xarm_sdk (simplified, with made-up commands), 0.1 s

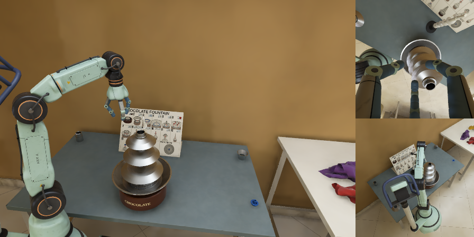R 292 -215 440, 4 -3 -100, 5 -100 3, 52, tips 0 -34 147, 30 17 146, -30 17 146. Base. Camera -596 -556 913, 88 7 -47, 10 -99 4
arm.set_servo_cartesian([291.9, -214.8, 440.0, 178.1, -2.4, 3.1])
arm.set_gripper_position(314)
arm.move_thumb(0.0, -33.9, 146.7)
arm.move_index(29.6, 17.2, 146.4)
arm.move_middle(-29.9, 17.3, 146.3)
base.move(0.0, 0.0, 0.0)

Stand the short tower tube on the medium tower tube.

arm.set_servo_cartesian([322.1, -171.7, 432.0, 179.2, -3.4, 4.0])
arm.set_gripper_position(322)
arm.move_thumb(0.0, -34.5, 146.9)
arm.move_index(30.0, 17.7, 146.2)
arm.move_middle(-30.2, 17.8, 147.2)
base.move(-0.1, 0.0, 0.0)
